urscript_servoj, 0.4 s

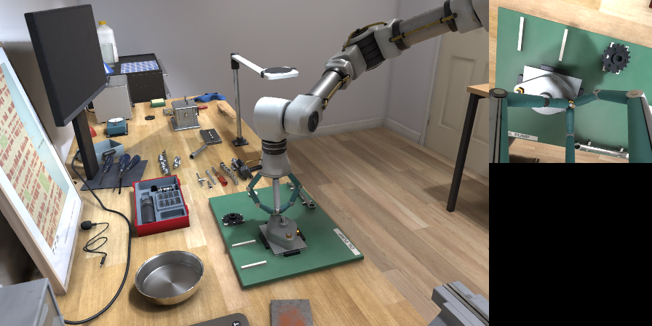R joints 46 59 -69 98 66 -76 147, 523 -386 40, 0 0 -100, -32 -95 0, 10, tips 0 -9 165, 11 6 168, -10 5 167. Torso joints 489. Base. Camera 834 381 605, -26 -86 -43, -95 32 -5
servoj([0.8108, 1.0227, -1.2027, 1.7049, 1.1466, -1.3321, 2.5596])
rq_move(241)
set_thumb([0.000, -0.009, 0.165])
set_index([0.011, 0.006, 0.168])
set_middle([-0.010, 0.005, 0.167])
set_torso([0.489])
set_base([0.000, 0.000, 0.0000])

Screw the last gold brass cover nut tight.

servoj([0.8797, 1.0422, -1.3006, 1.7148, 1.1694, -1.2882, 1.5607])
rq_move(231)
set_thumb([0.000, -0.014, 0.165])
set_index([0.013, 0.007, 0.168])
set_middle([-0.013, 0.007, 0.167])
set_torso([0.488])
set_base([0.000, 0.000, 0.0001])
